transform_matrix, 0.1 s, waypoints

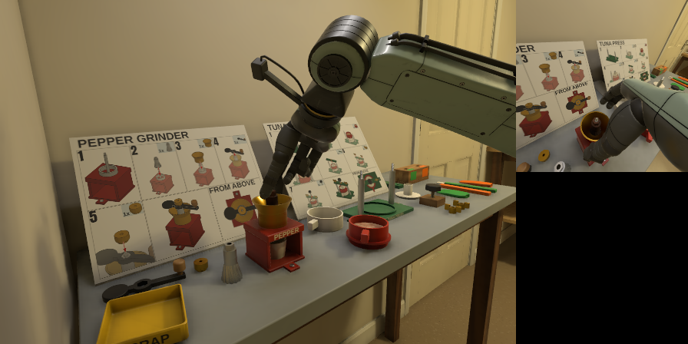R 462 150 1026, 39 29 -88, 60 -80 0, 98, tips 19 -3 149, 30 114 150, 8 114 150, -13 48 80. Camera 40 459 1152, 83 -53 -20, -55 -84 -5
matrix: 0.698 0.602 0.388 0.462 0.528 -0.798 0.288 0.150 0.484 0.004 -0.875 1.026; gripper: 0.098; thumb: 0.019 -0.003 0.149; index: 0.030 0.114 0.150; middle: 0.008 0.114 0.150; ring: -0.013 0.048 0.080

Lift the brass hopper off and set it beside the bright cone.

matrix: 0.741 0.537 0.402 0.458 0.472 -0.843 0.256 0.136 0.477 0.000 -0.879 1.016; gripper: 0.099; middle: 0.008 0.115 0.150
